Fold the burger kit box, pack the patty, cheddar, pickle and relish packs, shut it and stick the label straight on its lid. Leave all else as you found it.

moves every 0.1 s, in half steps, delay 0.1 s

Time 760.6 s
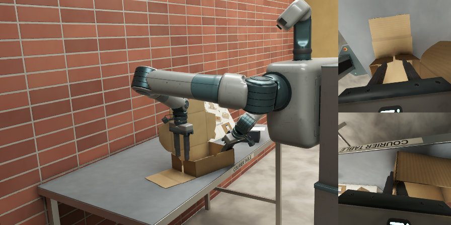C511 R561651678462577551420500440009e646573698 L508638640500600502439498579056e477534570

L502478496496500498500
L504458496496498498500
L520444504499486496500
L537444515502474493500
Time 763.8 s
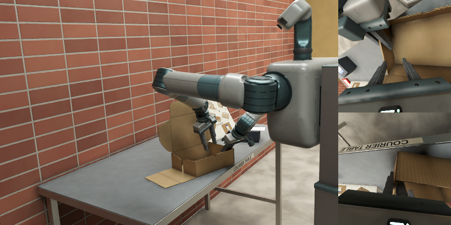C511 R561651678462577551420500440009e646573698 L548639681521592532425536445057e495538595

L497558497
hold
hold
hold
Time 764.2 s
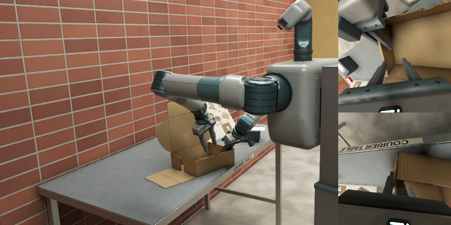C511 R561651678461577551420500440010e646573698 L548640681524591534426540446058e493541594

hold
hold
hold
R499500499501500499495 L499540496489498512510
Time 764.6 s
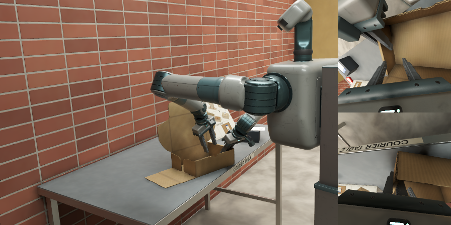C511 R562651678461577551420500440010e646573698 L548641682525591535426541446058e493542594

L497506497
L496466493
L492430485489498512500e510430502
R499500496 L479406468489500512500e497414484
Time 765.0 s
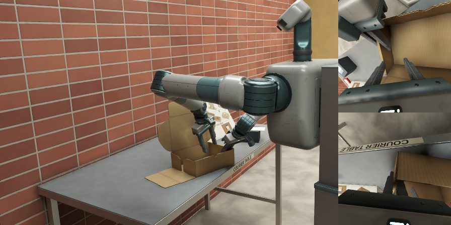C511 R561651678462577552420500440009e646573698 L547639681522592532426537444067e494541594

L454414434487500515500e479412462
L430440404482502513500e465430446
L412464388480502513500e455444433
L404476382478502514500e453454427
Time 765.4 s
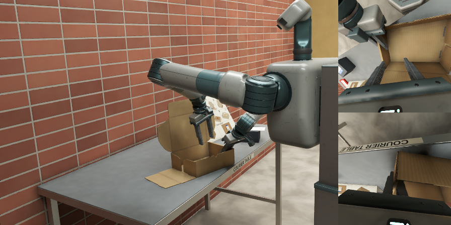C511 R561651678462577551420500440009e645573698 L539626670515596524423526442068e490526587

L398484382480502513500e452464423
L394490383481502512500e452472420
L388498388482502510500e450482415
L384504392484502509500e452488414
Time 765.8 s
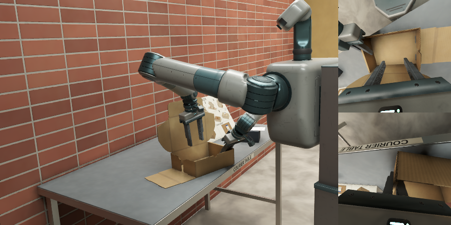C511 R561651678462577551420500440009e645573698 L525624654509598516421517441068e484521578

L384508395485500508500e453496413
L383508398485500508500e456498413
L386510398485500508500
L386512401488502508500e455524406
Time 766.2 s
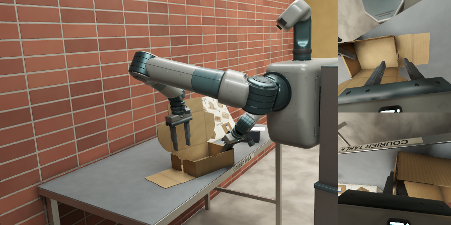C511 R561651678462577551420500440009e645573698 L507625639505600508420509440068e477520564

L390518405488502508500e458532409
L395526411490500507500e463536415
L406536420491500505500e471538429
L417546429e472550431
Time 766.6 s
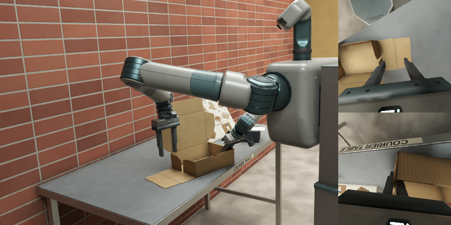C511 R561651678462577551420500440009e645573698 L490627625502600503420503440068e470524550

L427554437e476556441
L435560446497500503500
L440562452
L444564456
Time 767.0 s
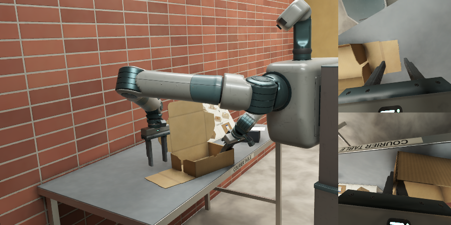C511 R561651678462577551420500440009e645573698 L478635615501600500420501440068e466531540

L445566458
L447566459
L448566458e492552464
L450564459e492556461
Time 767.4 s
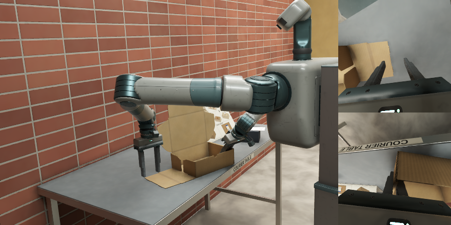C511 R561651678462577551420500440009e645573698 L470645609500600500420500440068e464537535

L463548468
hold
L492512491
hold
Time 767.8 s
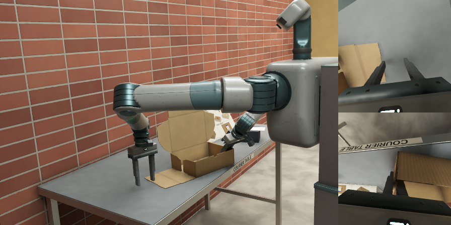C511 R561651678462577551420500440009e645572698 L464652604500600500420500440068e464544530

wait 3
R501500499
R503498497 L501500499
hold
R503498497
hold
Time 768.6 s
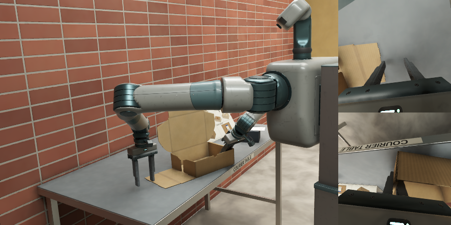C511 R561651678462577552420500440009e645572698 L464652604500600500420500440068e463545529

hold
L501510501
L503522503
L503532506
L504534507
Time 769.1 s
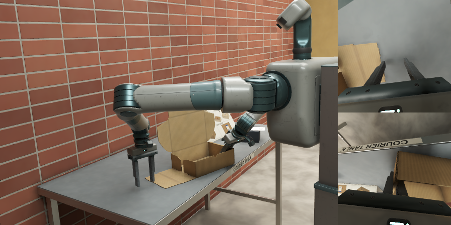C511 R561651678462577552420501440009e645572698 L464653604500600500420500440068e464545530

L507524507
L510514508
L514506509
L515500511
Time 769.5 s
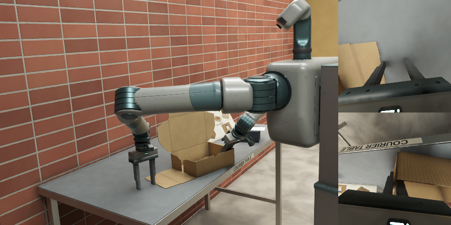C511 R561651678462577552420501440009e645572698 L465658606500600500420500440068e464548532

L514494509
L510486505
L508476503
L508468503
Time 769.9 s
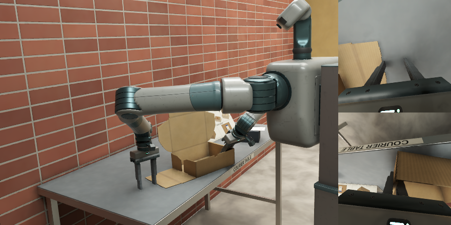C511 R562651678462577552420501440009e645572698 L466657607500600500420499440067e464548533

L510462505
L512456508e500474497
L517448509e500470497
L521444514e501466501
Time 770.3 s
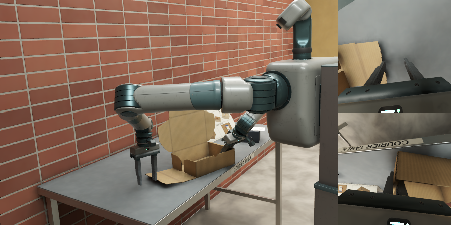C511 R562651678462577552420501440009e645572698 L466652607500600499420499440067e464545532

L527446518506500495500e501470499
L534454523509500489500e500482494
L541476528515500478500
L544498531523500469500
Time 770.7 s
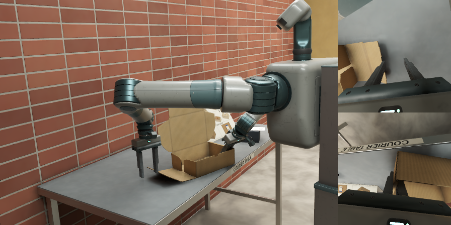C511 R562651678463577552420501440009e645573698 L470643610502600502420503441066e464540531

L545516532529500460500
L548524532533500456500
L553522538533500456500
L559514541533500456500
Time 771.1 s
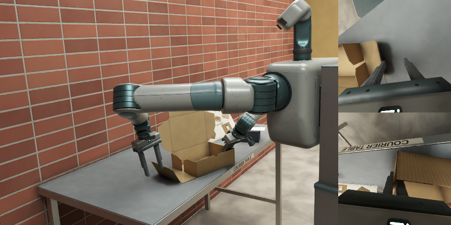C511 R562651678462577552420501440009e645572698 L476644614519597513422523442067e463546527

L566502549533500456500
L572492553532498458500e504556486
L579482558532498461500e504552496
L585474561529498463500e506546503
